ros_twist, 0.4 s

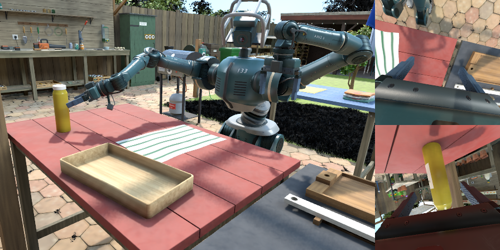R 728 -368 932, 71 -57 -42, 63 78 0, 110. L 307 339 1040, 0 0 -100, 0 100 0, 110. Base. Camera 1216 791 1222, -68 -66 -31, -71 71 4

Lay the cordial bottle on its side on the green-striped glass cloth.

right_twist: {linear: {x: 0.083, y: -0.061, z: -0.060}, angular: {x: 0.00, y: -0.01, z: 0.00}}
right_gripper: {position: 0.093}
left_twist: {linear: {x: 0.000, y: 0.000, z: 0.000}, angular: {x: 0.00, y: 0.00, z: 0.00}}
left_gripper: {position: 0.110}
cmd_vel: {linear: {x: 0.000, y: 0.000}, angular: {z: 0.000}}
